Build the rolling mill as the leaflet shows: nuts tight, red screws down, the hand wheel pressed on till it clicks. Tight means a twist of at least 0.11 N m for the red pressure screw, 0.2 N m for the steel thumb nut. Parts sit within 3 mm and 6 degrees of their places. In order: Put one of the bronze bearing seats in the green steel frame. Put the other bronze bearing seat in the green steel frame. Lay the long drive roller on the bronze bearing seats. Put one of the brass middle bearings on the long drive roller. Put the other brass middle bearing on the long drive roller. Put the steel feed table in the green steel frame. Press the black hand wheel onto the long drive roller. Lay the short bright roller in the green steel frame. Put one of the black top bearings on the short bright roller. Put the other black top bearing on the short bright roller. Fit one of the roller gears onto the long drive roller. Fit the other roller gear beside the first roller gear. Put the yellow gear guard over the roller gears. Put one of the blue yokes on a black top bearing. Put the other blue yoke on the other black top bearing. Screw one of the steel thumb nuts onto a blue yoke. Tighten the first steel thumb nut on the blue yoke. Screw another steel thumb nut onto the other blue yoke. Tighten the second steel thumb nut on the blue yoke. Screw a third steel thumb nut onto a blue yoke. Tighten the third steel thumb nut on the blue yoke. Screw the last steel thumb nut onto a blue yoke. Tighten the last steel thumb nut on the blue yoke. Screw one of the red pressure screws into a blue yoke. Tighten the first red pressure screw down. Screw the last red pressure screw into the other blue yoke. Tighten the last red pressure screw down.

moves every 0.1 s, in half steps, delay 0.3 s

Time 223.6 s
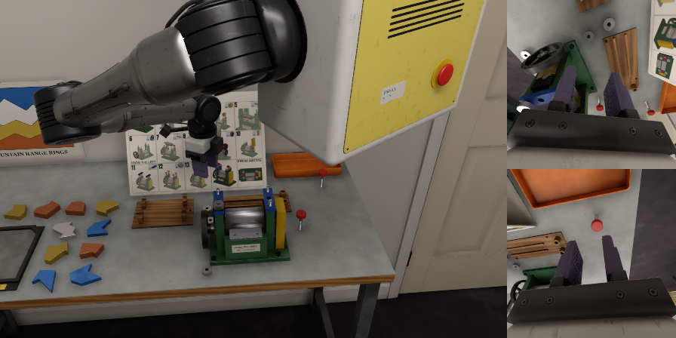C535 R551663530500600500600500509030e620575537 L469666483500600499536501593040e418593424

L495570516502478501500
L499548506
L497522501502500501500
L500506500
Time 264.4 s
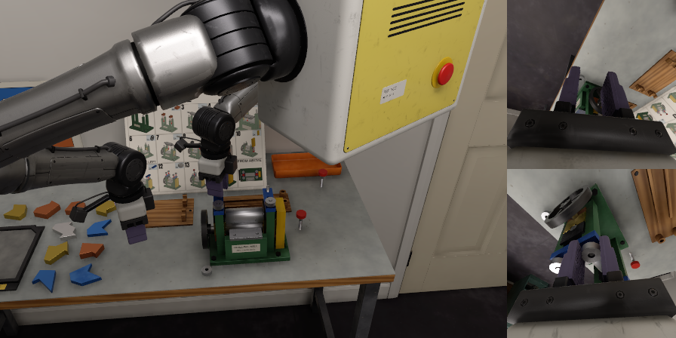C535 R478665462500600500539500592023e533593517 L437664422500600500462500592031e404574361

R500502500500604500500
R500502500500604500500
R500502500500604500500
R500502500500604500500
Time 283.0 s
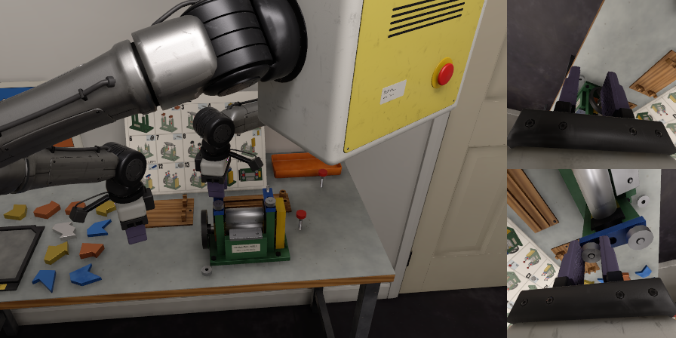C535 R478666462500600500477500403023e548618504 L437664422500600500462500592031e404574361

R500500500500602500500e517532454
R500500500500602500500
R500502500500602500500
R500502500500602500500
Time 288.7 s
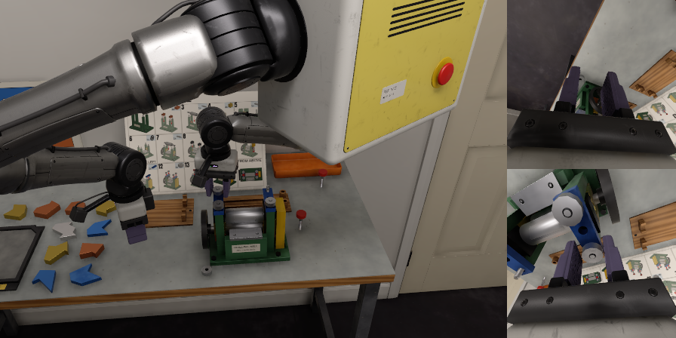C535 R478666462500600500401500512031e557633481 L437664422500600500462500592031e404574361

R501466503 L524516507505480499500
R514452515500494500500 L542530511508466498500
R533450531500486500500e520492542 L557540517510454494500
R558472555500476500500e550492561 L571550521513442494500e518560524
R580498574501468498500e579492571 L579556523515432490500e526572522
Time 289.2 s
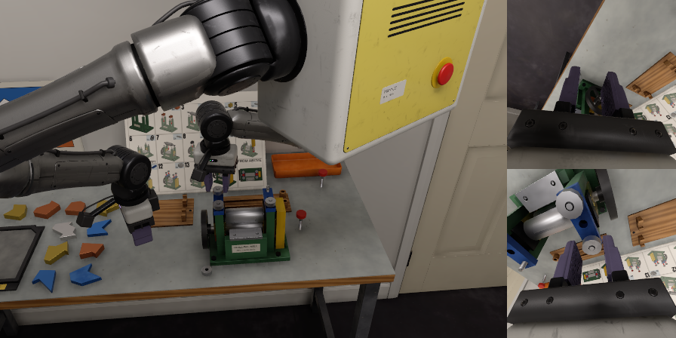C535 R478661463500600500401500511031e556632482 L440666423500600503452498588031e405576361

R591510583501464498500e594486573 L585560524514430487500
R589512582500464500500e599478572 L582558522515432486500
R588512584500464500500e600468567 L570556520513440486500
R588512584500464500500 L555556513509454489500
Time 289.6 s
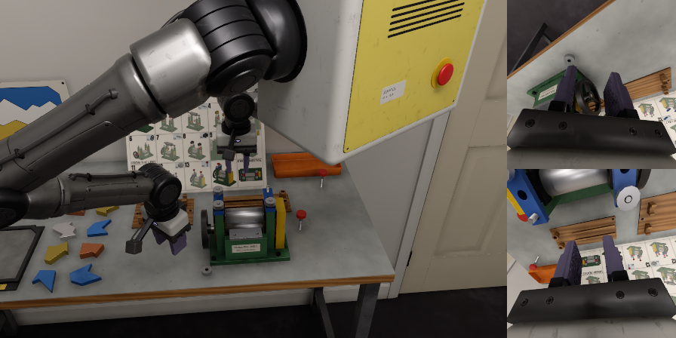C535 R493657476500600500400500491031e567631494 L456678427503599514418495557039e409589366

R588510584500464500500 L530548508506474494500
R587510581498464499500 L510538503
R586510583498464499500 L498520499
R586510583500464500500
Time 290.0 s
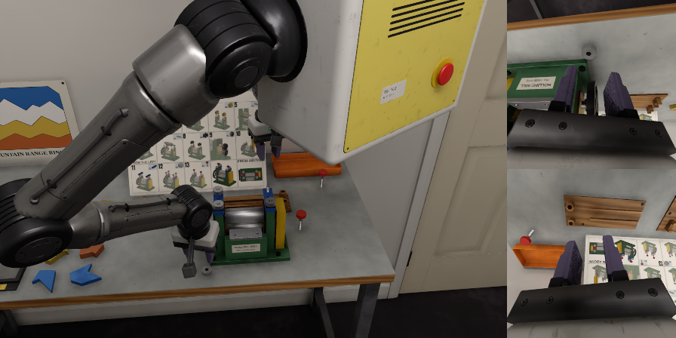C535 R510659492499600500406500467031e589624508 L469689431504597522402499522039e419605367

R589510582500464500500
R587510581501464498500e582432527
R580510574500468500500
R568508563500472500500
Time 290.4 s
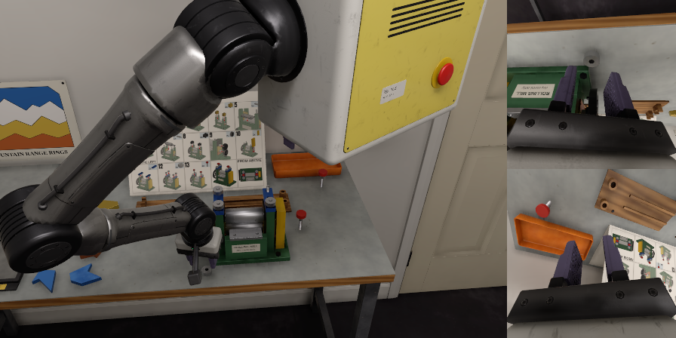C535 R531661512500600500420500439031e611612517 L470694431504597524402500518039e422608368

R550506545500480500500
R530504529500488500500
R515502514500494500500
hold
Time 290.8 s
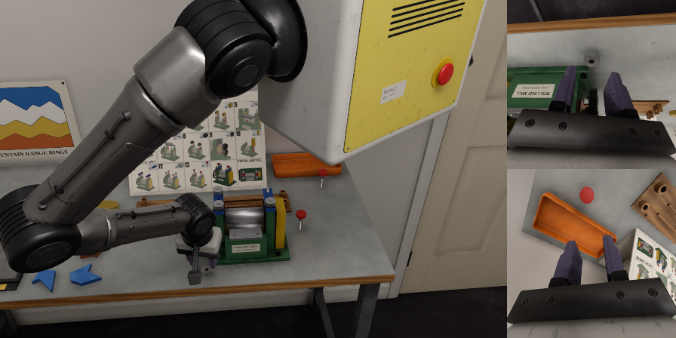C535 R548663528500600500437500423031e626599522 L471694431504597524402500518039e421608367

R500500500
hold
hold
hold
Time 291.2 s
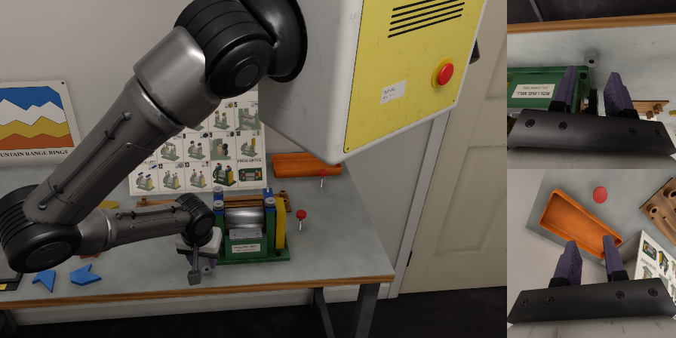C535 R551663530500600500440500420031e630596522 L470694431504597524402500518039e421608368

L500516500
L501532498501498498500
L501540498
L501542498
L500540500
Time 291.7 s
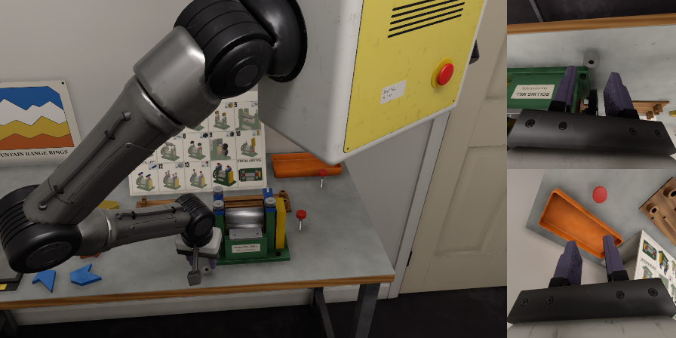C535 R551663530500600500440500420031e629596522 L470694431504597524402500518039e422609368

L500532500
L500516500
hold
hold
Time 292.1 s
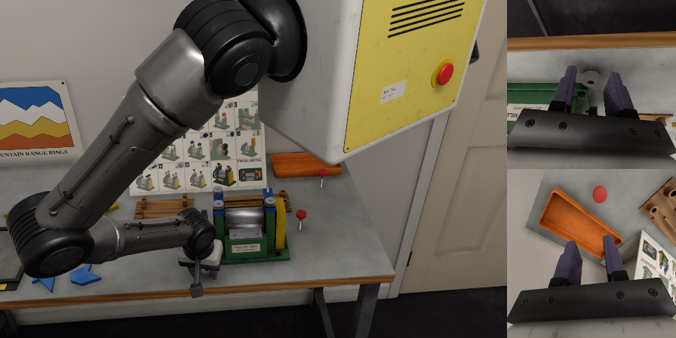C535 R551663530500600500440500420031e629596522 L471703431505597524402500518039e425613369

L500500500
L500500500500500500461
hold
hold
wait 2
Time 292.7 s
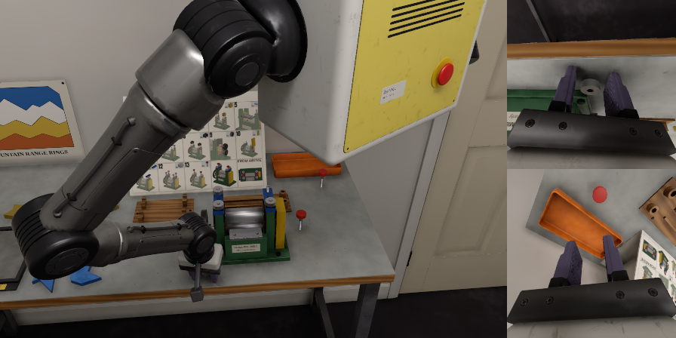C535 R551663530500600500440500420031e629596522 L471706431505597524402500518039e426614369

hold
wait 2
L500484500
L499464502
L496440502e475472495
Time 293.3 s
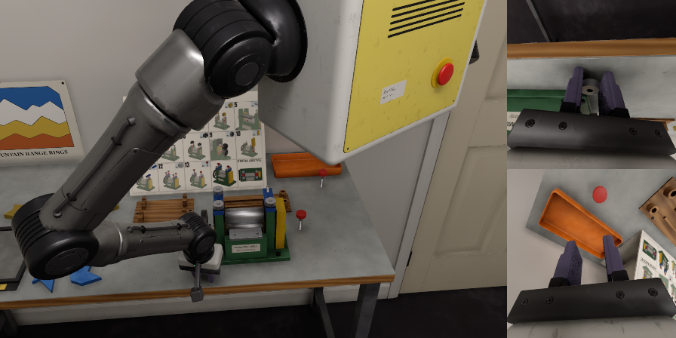C535 R551663530500600500440500420031e629596522 L471706431505597524402500518023e426614369

L496418507
L493400512
L491388516
L491384520498498499500
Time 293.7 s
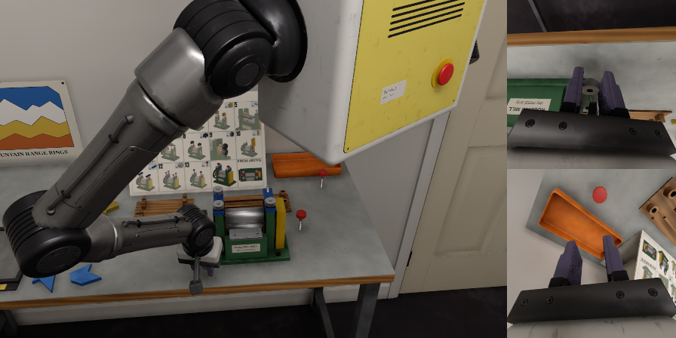C535 R551663530500600500440500420031e629596522 L470699431505597524402500518023e423610368

L496386523498494499500e471464511
L521396535496474500500e489496535
L548414544494454499500e518540561
L575448550494438499500e549578579
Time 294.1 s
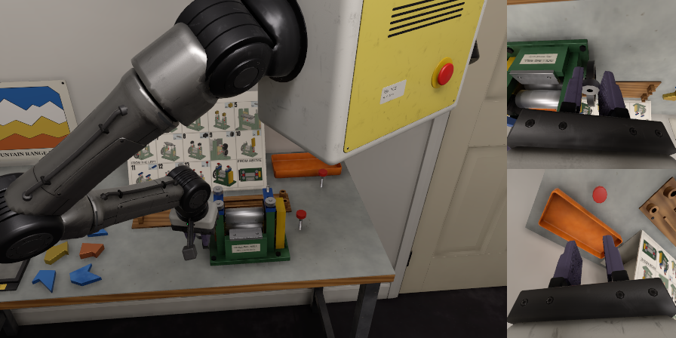C535 R551663530500600500440500420031e629596522 L469675434505597524401501517023e416601366

L587478549496430500500
L592492549497426501500
L592498549498426503500
L589500550500426504500
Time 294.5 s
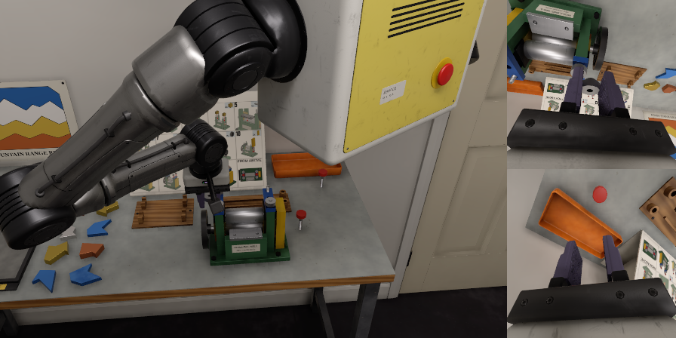C535 R551663530500600500440500420031e629596522 L478657443498598521401501486023e419608378

L587500553504426505500e625564568
L577504551505434503500e601540568
L561510547505446503500e546502587
L534520529504468505500e507486567
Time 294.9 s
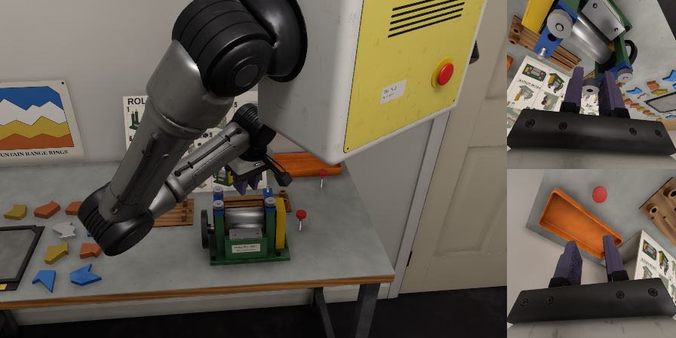C535 R551663530500600500440500420031e629596522 L495656453488598515420499440023e444628395

L511526513502488501500e499492522
L503520499
L499508497500500500500
hold
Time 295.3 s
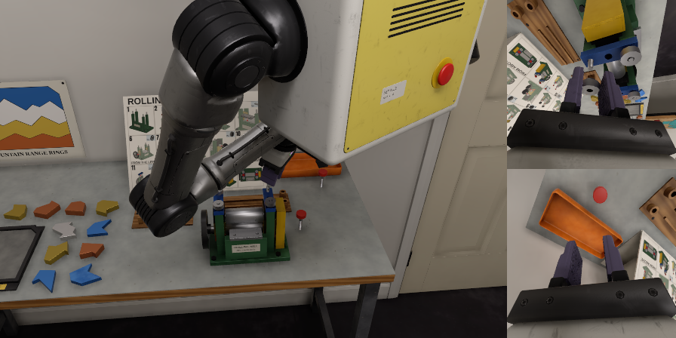C535 R551663531500600500440500420031e629596522 L511658464477597511456500410023e457632411

L500500500500500500500
hold
L500508500
L501516498
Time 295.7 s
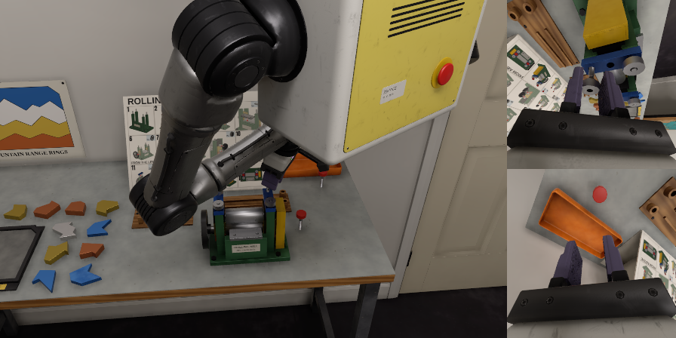C535 R551663530500600500440500420031e629596522 L511661464477597511457500410023e457632411

L501520498
L500520500
L500512500
hold
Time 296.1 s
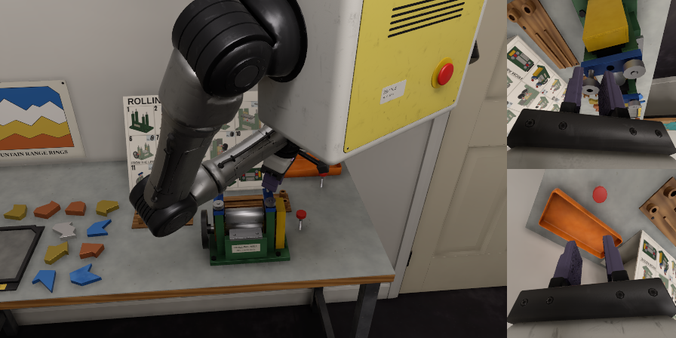C535 R551663530500600500440500420031e629596522 L511662464478597510457500410023e458632410

hold
L500502500501500498515
L500502500501500498511
hold
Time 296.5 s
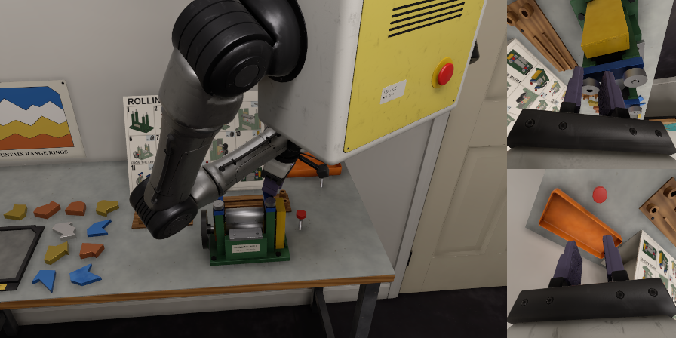C535 R551663530500600500440500420031e629596522 L511665463477597511457500410023e458632409

hold
hold
hold
L497500501497500494500
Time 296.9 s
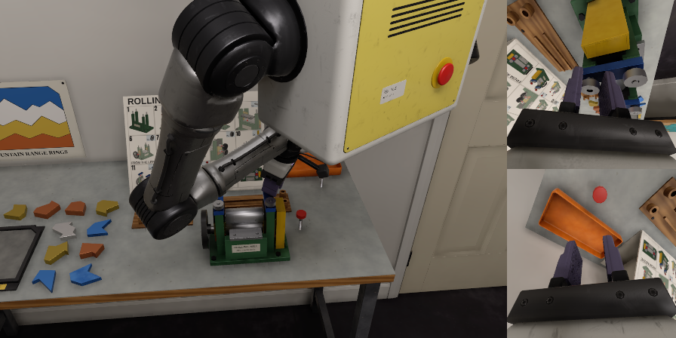C535 R551663530500600500440500420031e629596522 L511665464478597511457500410029e458632409

L494500503490500481500
L490498506486500473500
L490498506487500471500
L493500505490500478500
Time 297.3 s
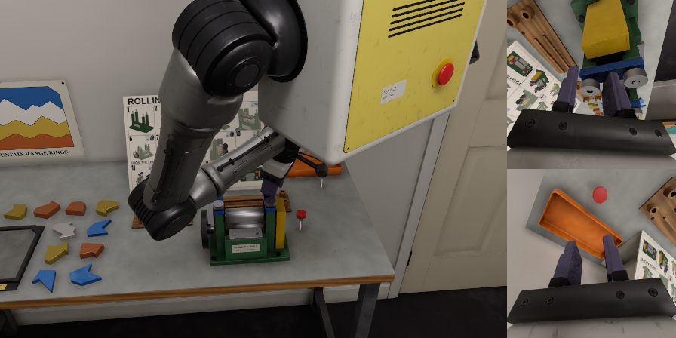C535 R551663530500600500440500420031e629596522 L511665464482598509457500410034e457632408

L496500502494500490500
L500500500499500497500
L500500500
hold
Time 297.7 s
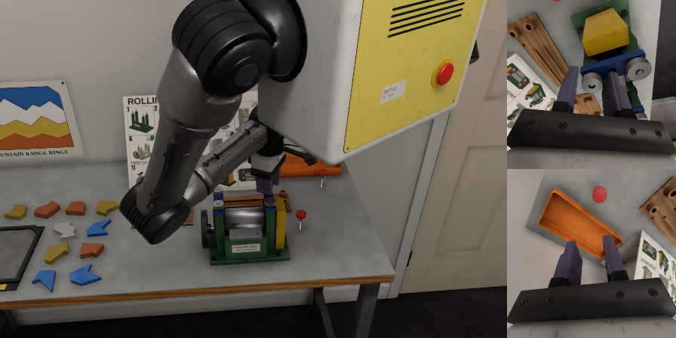C535 R551663530500600500440500420031e629596522 L509665465499600500457500410034e454632406

L500500500500500500466
L500500500
Le495496504
hold
hold
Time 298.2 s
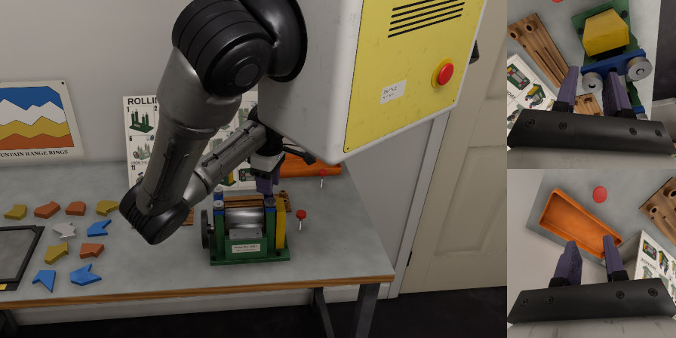C535 R551663530500600500440500420031e629596522 L509665465501600500457500410034e454632405

hold
L499500502500522500500
L499500502500564500500
L501500503502592501500
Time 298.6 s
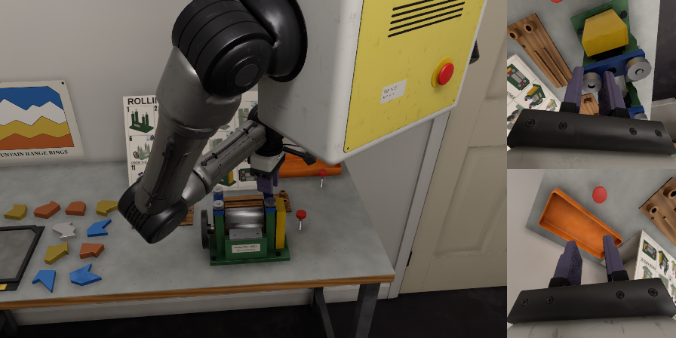C535 R551663530500600500440500420031e629596522 L509665465501600500457500410024e454631406

L502500501502600501500e454462547
L502500501500602500500
L502500501500604500500
L502500501501604498500
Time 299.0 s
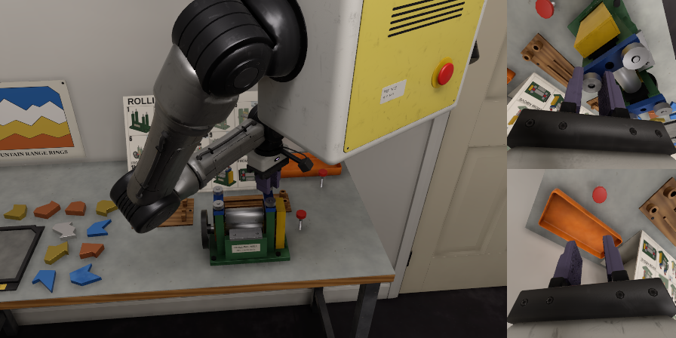C535 R551663530500600500440500420031e629596522 L509665465500600500424500434023e448627410

L502500501500602500500
L502500501502602501500e475452548
L502500501503602499500
L502500501500602500500
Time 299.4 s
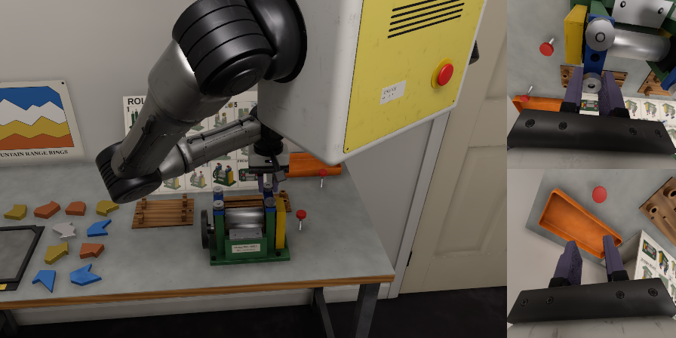C535 R551663530500600500440500420031e629596522 L509665465500600500400501507023e440619420

L502500501500602500500
L502500501501602498500
L502500501501602498500e491450548
L502500501502602501500
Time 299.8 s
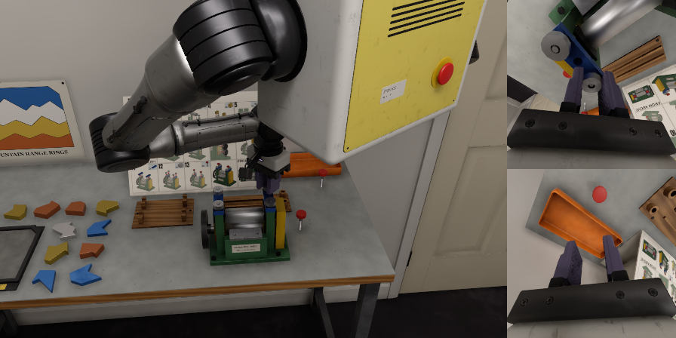C535 R551663530500600500440500420031e629596522 L509665465500600500434500575023e436609430

L502500501502600501500
L502500501501602498500
L502502501501602498500
L502502501502602501500
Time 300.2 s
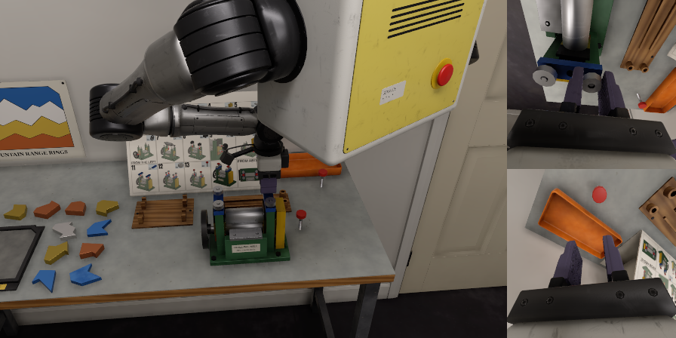C535 R551664530500600500440500420031e629596522 L509665465500600500505500600023e434598441

L502502501502602501500
L502502501501602498500e519446543
L502502501501600498500
L502502501503600499500e517468526
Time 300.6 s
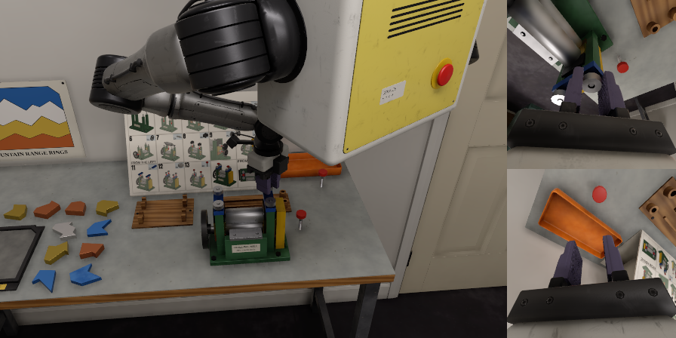C535 R551663530500600500440500420031e629596522 L509665465500600499567500574023e435587450

L502502501503602499500e506488510
L502502501500602500500e506496506
L502502501500602500500e502500501
L502502501501602498500
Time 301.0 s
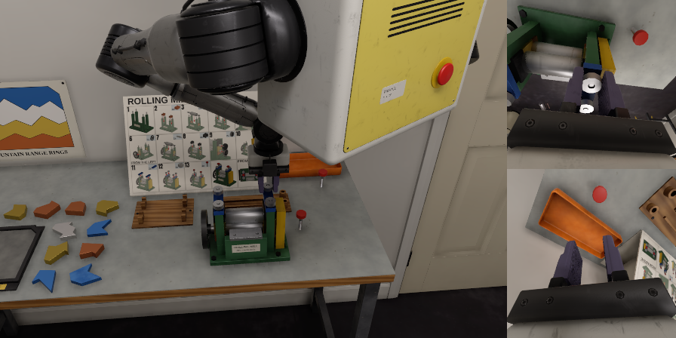C535 R551663530500600500440500420031e629596522 L509665465500600499600500506023e439577458

L502502501501600498500
L502502501500578500500
L502502501500538500500
hold
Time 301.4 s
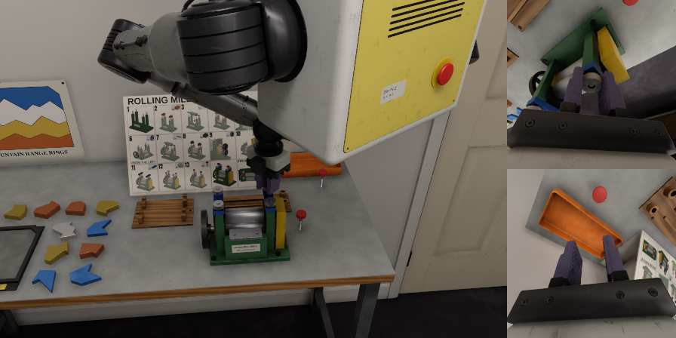C535 R551663530500600500440500420031e629596522 L509665465500600500568500427023e441574460

hold
L502502501500498500514
L502502501500498500509
hold
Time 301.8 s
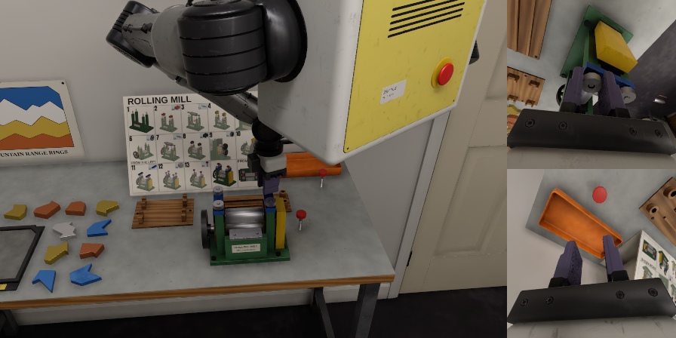C535 R551663530500600500440500420031e629596522 L509665465500600499538499408023e444569464

hold
hold
hold
L500498500500494500500
L500498500500458500500e480528479
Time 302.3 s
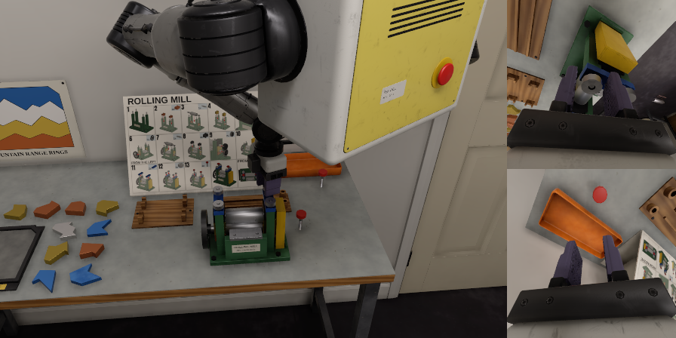C535 R551663530500600500440500420031e629596522 L509666465500600499539499408037e444569464

L500500500500416500500
L499502497500400500500
L500500500500398500500
L500500500500398500500
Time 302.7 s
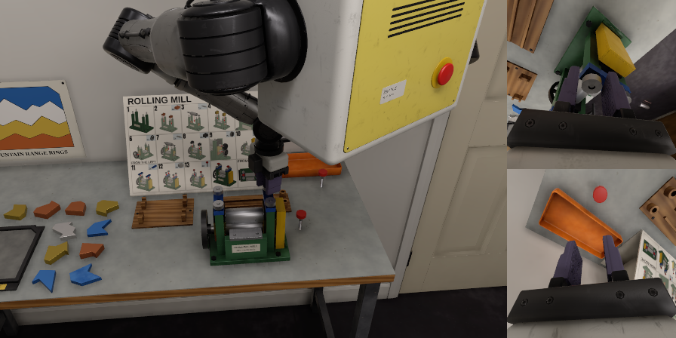C535 R551663530500600500440500420031e629596522 L509665465500600499559499419032e443572462

L500502500500398500500
L500502500500398500500
L500500500500398500500
L500500500500398500500
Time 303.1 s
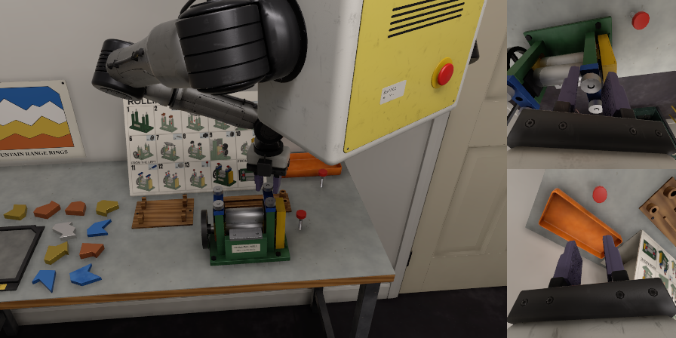C535 R551663530500600500440500420031e629596522 L509665465501600500599499484032e436583453

L500500500499398502500
L500502500499396502500
L500502500500398500500
L500500500500398500500
